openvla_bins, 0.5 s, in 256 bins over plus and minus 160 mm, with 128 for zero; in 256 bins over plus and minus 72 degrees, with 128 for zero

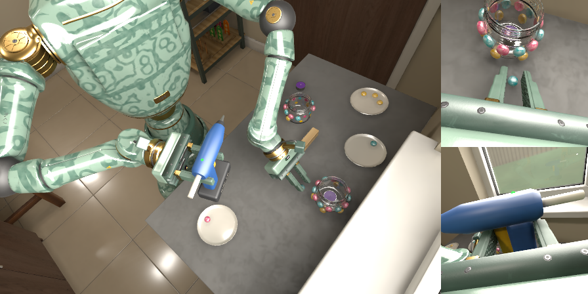R -16 45 602, 93 20 -30, -33 83 -45, 51. L 243 108 830, 63 73 28, -67 69 -29, 24. Base. Camera 1625, -16 -51 -84

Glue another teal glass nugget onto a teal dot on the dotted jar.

128 128 128 128 128 128 115 129 133 135 128 128 128 55 128 128 128
